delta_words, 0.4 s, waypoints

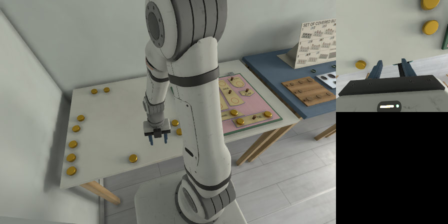R -44 649 339, 4 98 -19, 99 -1 14, 54. Base. Camera 718, 0 78 62, 100 0 0

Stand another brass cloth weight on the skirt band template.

R left 123 down 16 near 60 tipaway 2 ccw 4 tipleft 1 B500500500
